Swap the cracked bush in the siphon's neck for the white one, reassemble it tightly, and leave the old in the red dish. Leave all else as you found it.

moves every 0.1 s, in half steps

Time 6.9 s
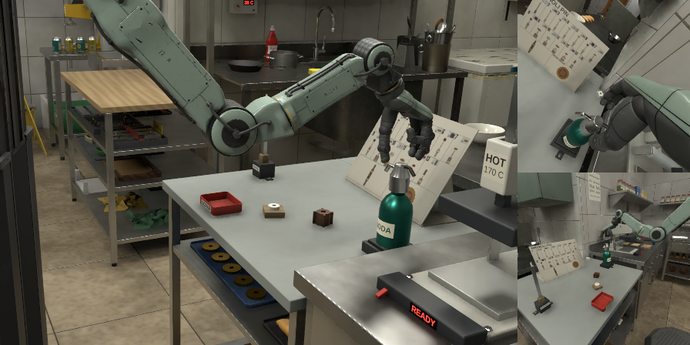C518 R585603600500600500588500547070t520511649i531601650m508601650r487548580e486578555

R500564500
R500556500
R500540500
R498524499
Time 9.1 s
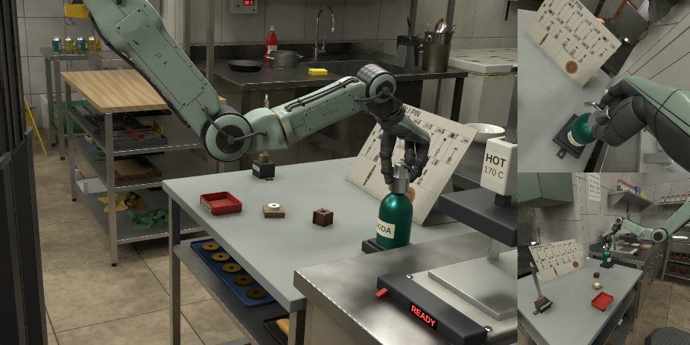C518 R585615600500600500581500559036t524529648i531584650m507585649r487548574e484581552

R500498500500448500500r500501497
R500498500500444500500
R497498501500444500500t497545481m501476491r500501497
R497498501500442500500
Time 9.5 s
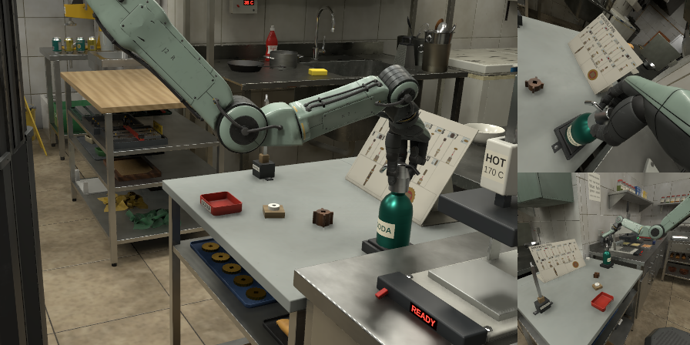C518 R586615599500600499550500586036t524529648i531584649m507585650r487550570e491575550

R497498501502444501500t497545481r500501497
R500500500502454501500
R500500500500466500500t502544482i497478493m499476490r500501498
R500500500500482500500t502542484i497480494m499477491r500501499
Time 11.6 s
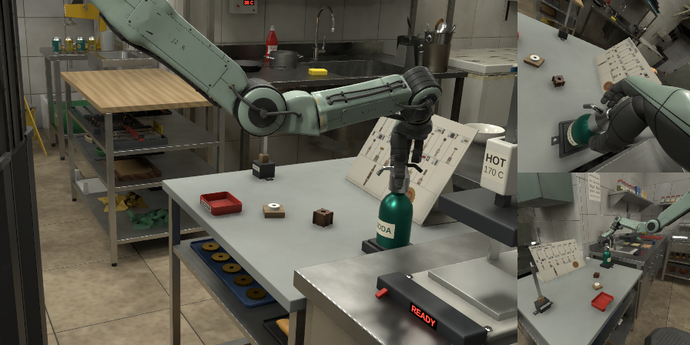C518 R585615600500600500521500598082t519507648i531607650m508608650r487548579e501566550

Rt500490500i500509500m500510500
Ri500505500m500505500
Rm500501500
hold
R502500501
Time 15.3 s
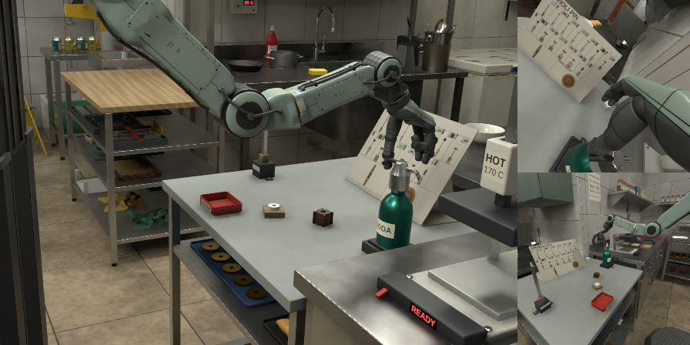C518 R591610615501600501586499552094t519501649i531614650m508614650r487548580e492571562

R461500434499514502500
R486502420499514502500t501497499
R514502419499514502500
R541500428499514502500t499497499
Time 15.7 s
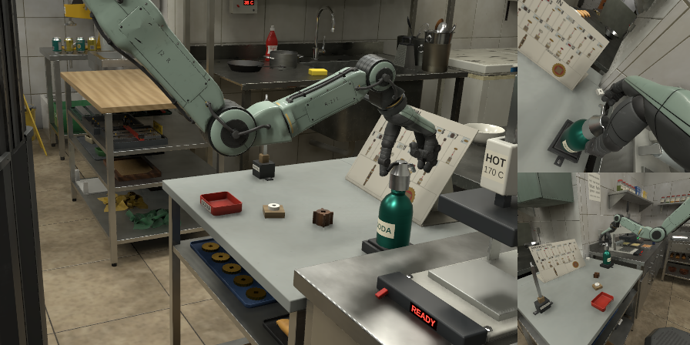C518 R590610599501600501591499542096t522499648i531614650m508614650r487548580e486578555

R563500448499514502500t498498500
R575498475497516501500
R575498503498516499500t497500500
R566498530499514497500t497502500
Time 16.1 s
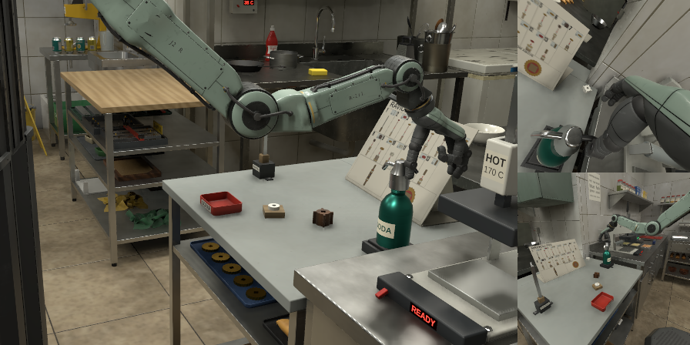C518 R605610595499600500595501531099t520496648i531614650m508614650r487548580e496569555

R546498550499514497500
R522496566501514498500t499503501
R495498569501514498500t501503501
R465498561499516497500
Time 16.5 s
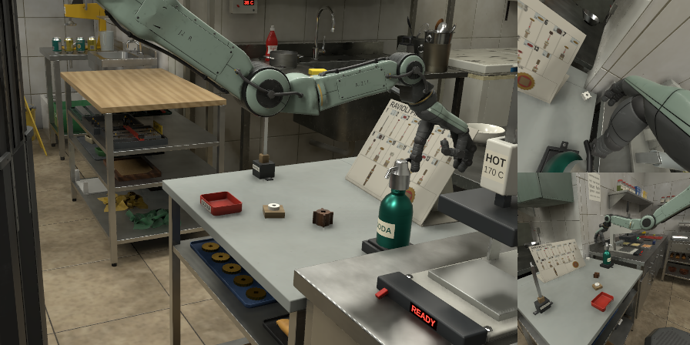C518 R609609608500600500598500520096t517499649i531614650m508614650r487548580e502560564

R443500543499516497500
R428500517501514498500t503500500
R425500488500514500500
R432500460499516502500
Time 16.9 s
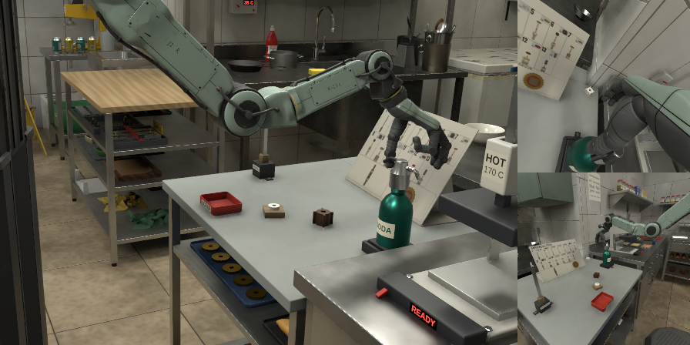C518 R594609610501600500600499509094t520501649i531614650m508614650r487548580e490571565

R450500438499516502500t501498499
R476502423499514502500t500497499
R500502422499514502500
R522500433499514502500
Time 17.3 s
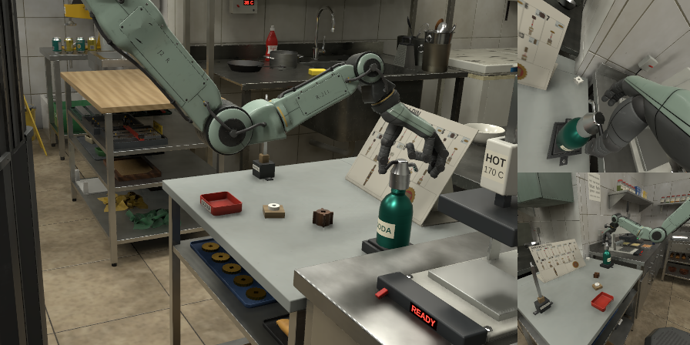C518 R590609594501600500600499497096t521498648i531614650m508614650r487548580e484579559

R530498450499514502500t498499500
R527498468499514502500t498499500
R510502487500512500500t498500500
R486504503t498501500
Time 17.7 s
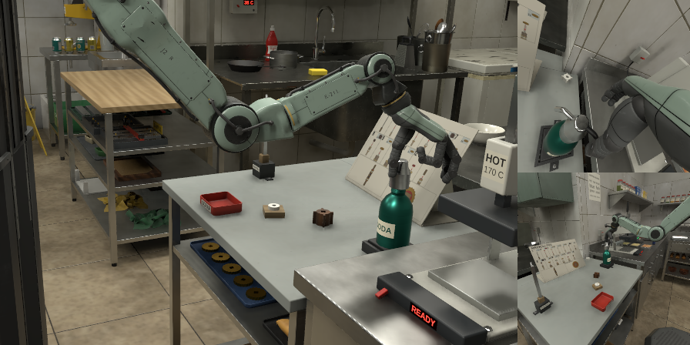C518 R594609588500600501599500488098t520497648i531614650m508614650r487548580e487577557

R465510520
R457514540
R463514552t500501500
R479510545
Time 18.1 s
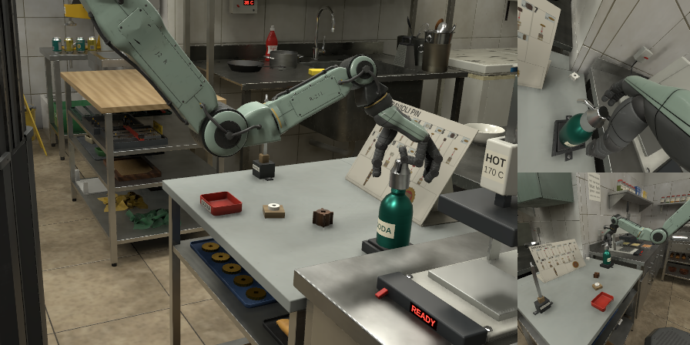C518 R586612597501600500599499487097t519498648i531614650m508614650r487548580e481580560

R492508529
R499504513
hold
hold
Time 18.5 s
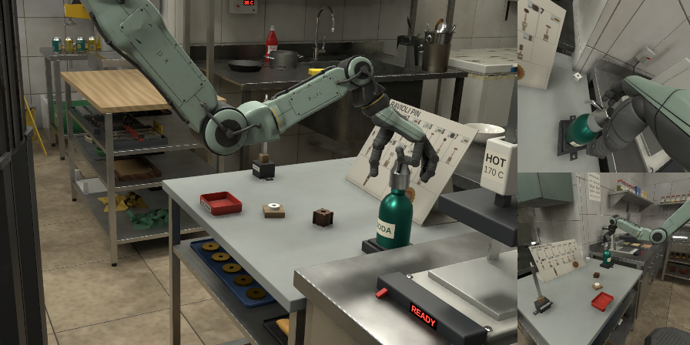C518 R586613600500600500599500487096t519498648i531614650m508614650r487548580e481580561

hold
Rt500505500i500495500m500497500
Rt500509500i500492500m500493500
Rt500511500i500489500m500490500
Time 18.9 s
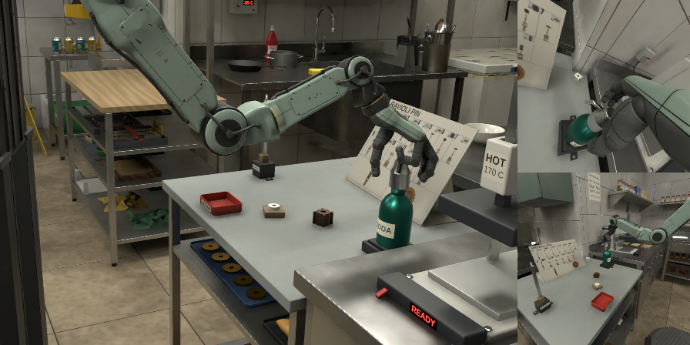C518 R586613600500600500599500487085t519504648i531608650m508609650r487548580e481580561

Rt500511500i500489500m500489500
Rt500511500i500489500m500489500
Rt500512500i500489500m500489500
Rt500511500i500489500m500489500
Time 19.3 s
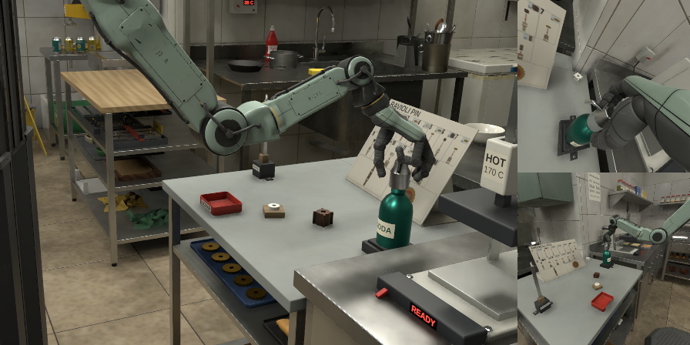C518 R585613600500600500599500487057t519518648i531594650m508596650r487548580e481580561

Rt500509500i500489500m500489500
Rt500509500i500489500m500489500
Rt500508500i500494500m500489500
Rt500500501i499500500m500499500
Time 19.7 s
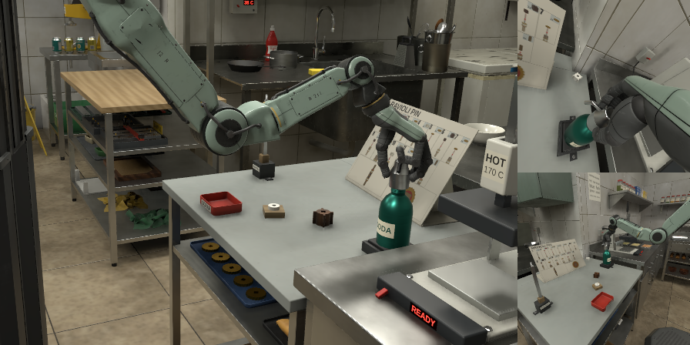C518 R586613599501600500599500487042t519525649i531586650m508586651r487548580e481580561

R497500501t501513497i499493498m500494497r500501498
Rt503532490i498484495m499485493r500500496
Rt505541485i498478494m499479492
R498500499500492500500t505543483i497476493m499477491r500500496
R498498499500478500500r500500497
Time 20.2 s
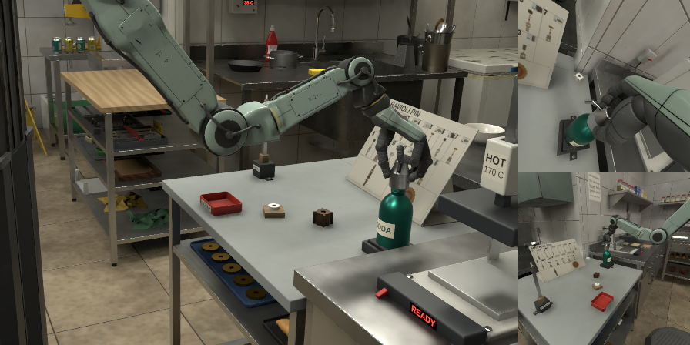C518 R585613600500600500600500492037t520529648i531585649m508585649r487548575e481580561

R500498500500460500500r500500497
R500498500500444500500r500501497
R500498500500434500500
R500500500500432500500r500501497
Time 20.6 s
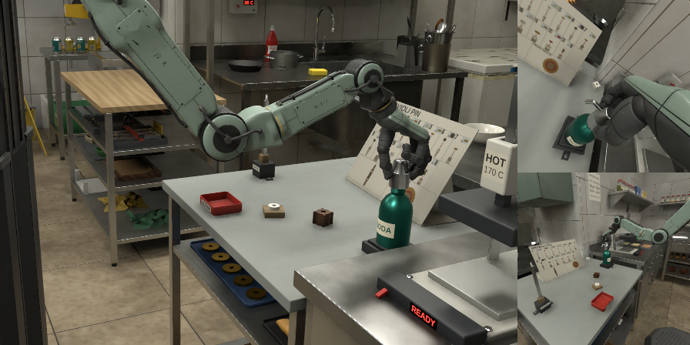C518 R585613600500600500594500535037t520529648i531585649m508585649r487549571e482581556

R500500500500430500500
R500500500500430500500r500501497
R500500500500432500500
R500500500502430501500
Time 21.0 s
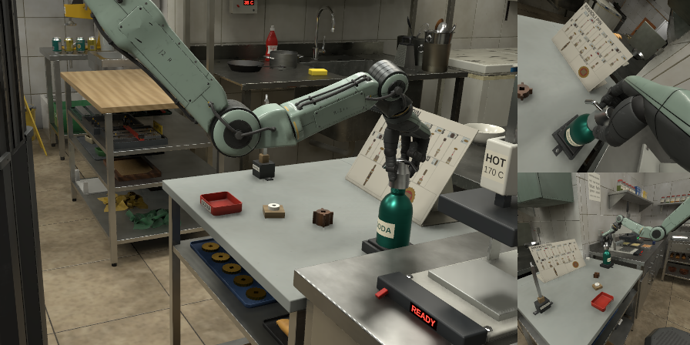C518 R585613600501600499563500577037t520529648i531585649m508585649r487550568e488578551

R500500500502432501500t504542483r500502499
R500500500500444500500
R498500499500458500500
R497498501500478500500
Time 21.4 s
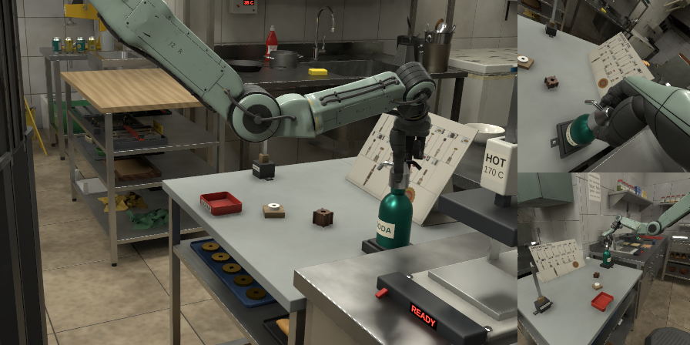C518 R586613599501600500529500596037t519529648i531585649m508585649r487552567e498569550

R499494502
R499492502
R500490500
hold
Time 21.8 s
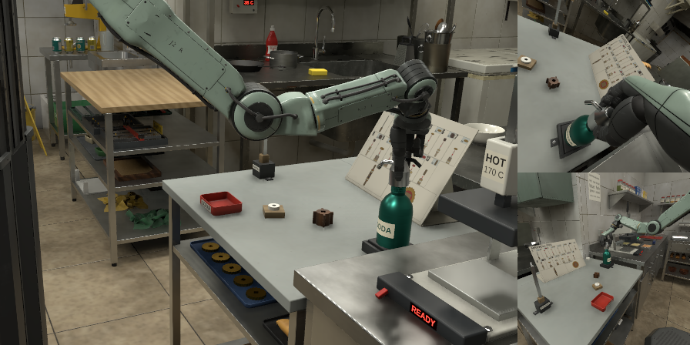C518 R585611600501600500529500596037t519529648i531585649m508585649r487552567e499568550

R500496500
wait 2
R500496500
R500490500
R498480499
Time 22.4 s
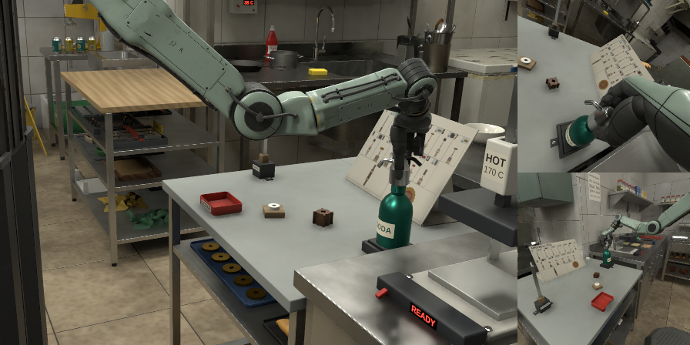C518 R585610600501600500529500596037t519529648i531585649m508585649r487552567e499568550

R489466495500502500500
R477458488500506500500
R455472477500512500500
R435494468501514503500
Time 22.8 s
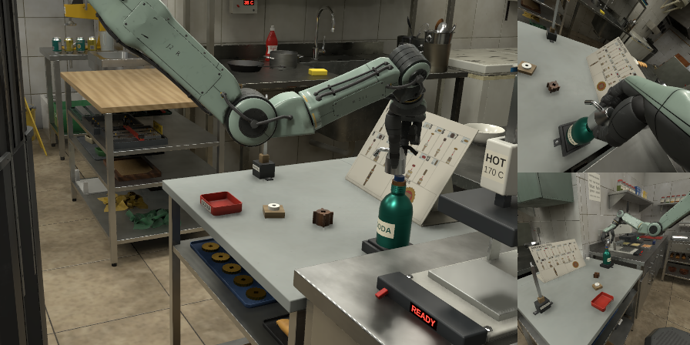C518 R580603597501600500534500594037t519529648i531585649m508585649r487552567e494573549

R421518460501516503500
R416534456499516502500
R416542456499514502500
R416544458499514502500
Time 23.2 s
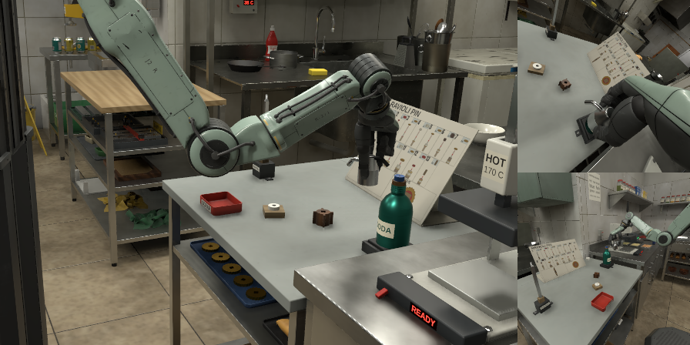C518 R563609588501600500545499590037t519529648i531585649m508585649r487552567e476587543

R416548458499516502500
R418550457499516502500
R421552456499514502500
R425556457499514502500
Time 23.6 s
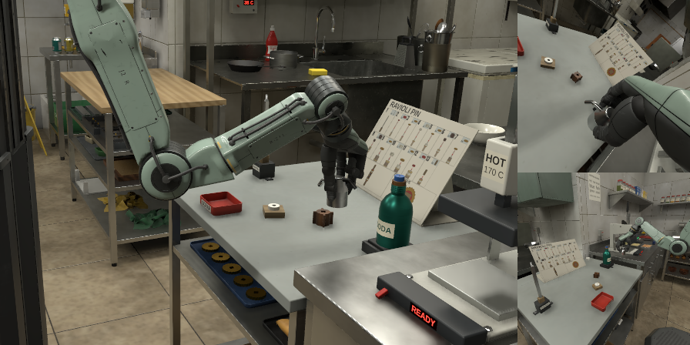C518 R547618580501600500554499584037t519529648i531585649m508585649r487552567e454597538

R431562458499514502500
R440568462499516502500
R452580471500516500500
R465588479500516500500
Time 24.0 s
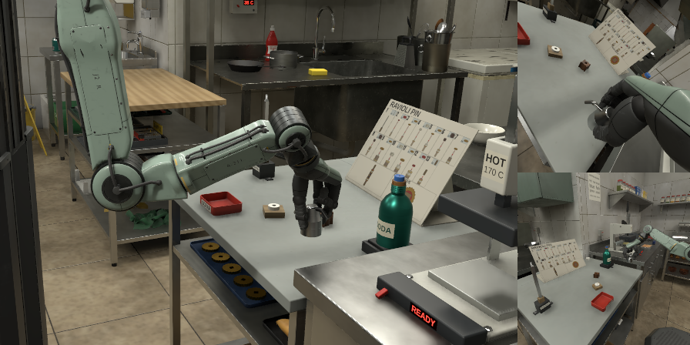C518 R531635570500600501564499576037t519529648i531585649m508585649r487552567e433601534

R479590487498514499500
R490588493498512499500
R496572498500508500500
R500550500500506500500
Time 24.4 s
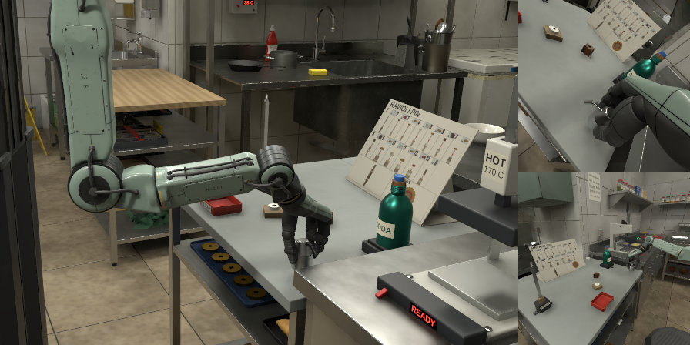C518 R528654568500600500571500570037t519529648i531585649m508585649r487552567e425602533

R500528500
R498512499
R500504500
hold
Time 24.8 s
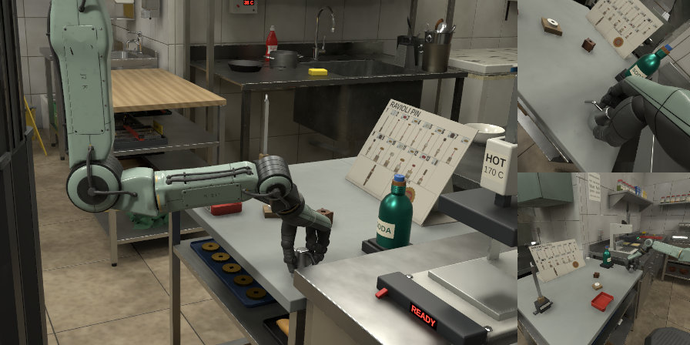C518 R528658568500600500572500569037t519529648i531585649m508585649r487552567e425602533

R500500500
hold
Rt503533489i498482495m500483494
Rt501512498i499494499m500494499
R500500500500498500500t500499500i500501500m499500500
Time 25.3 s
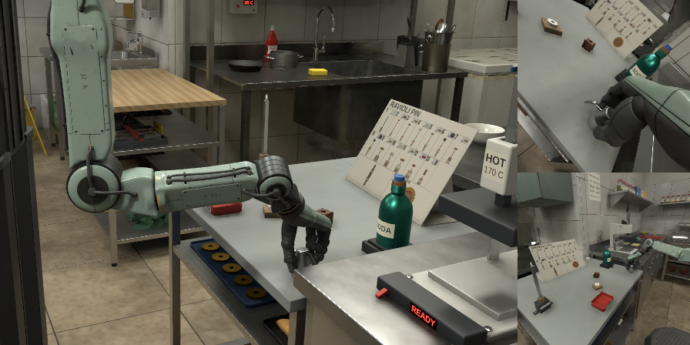C518 R528658568500600500572500569037t519529648i531585649m508585649r487552567e425602533

Rm500501500
Ri500501500
Rt500500499i500501500m500501500
R500498500t500498500i500503500m500503500
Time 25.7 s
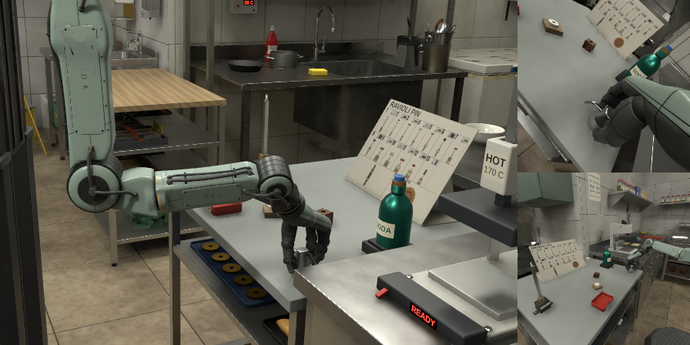C518 R529658568500600500571500570042t519526648i531587650m508587650r487552567e425602533

R500484500t500493500i500507500m500507500r500498503
R500462500500502500500t501489500i500510500m501510500r500497507
R500434500t501490500i500509500m501509500r500497508
R500416500t501495500i500505500m500504500r500498508
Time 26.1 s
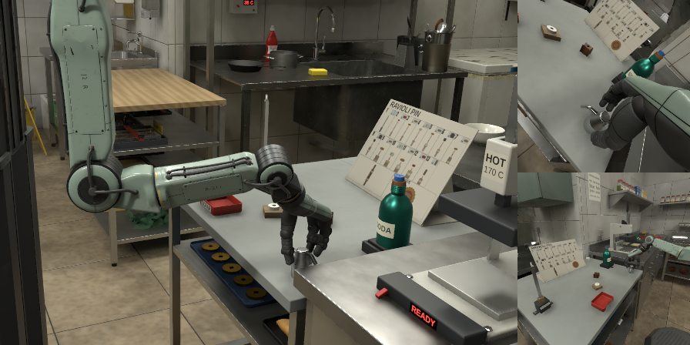C518 R528649568500600500572500569061t519517648i531597650m508597650r487549574e425602533

R500428500i500501500m500500499
R500450500i500499500m500499500r500500503
R502476501r500500502
R502492501
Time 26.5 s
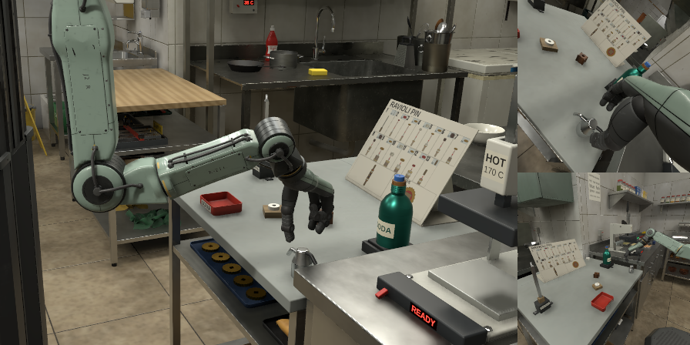C518 R528638568500600500572500569063t520515648i531598650m508597650r487548579e427602533

hold
hold
hold
Rt500497501i499504501m499494498
Rt499489502i495513502m498479487
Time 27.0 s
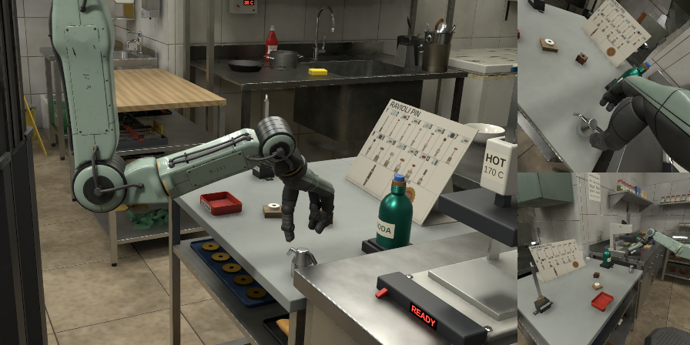C518 R528638568500600500572500569064t520513649i531600650m508594649r487548580e427602533

Rt500479501i494522501m498463466
Rt500477499i493522498m500463450
Rt501483498i493514497m500480458
Rt500492498i497506498m501493479
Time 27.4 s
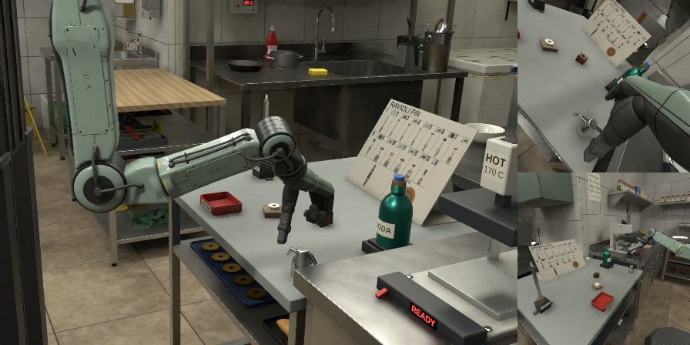C518 R528638568500600500572500569081t520489648i522625649m507554596r487548580e427602533

Ri497501499m501497492
Rm501499495
hold
R500498500t500501500i499499500
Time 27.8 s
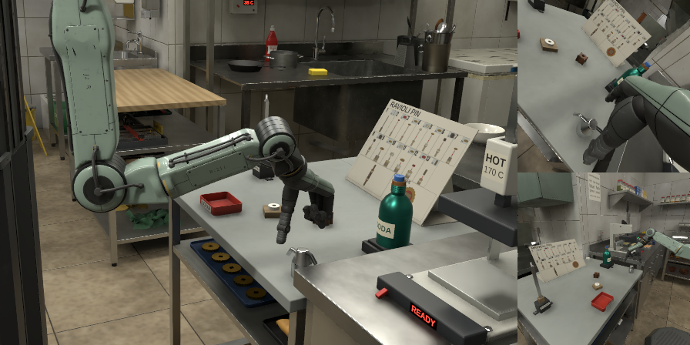C518 R528638568500600500572500569080t520487648i520620650m508553590r487548580e427602533

R499488502496502498500t500505501i499496500m500500499
R503476503493506497500t500508501i499494500
R509458510487510495500t500510501i500494499
R517442520482514490500t500510500
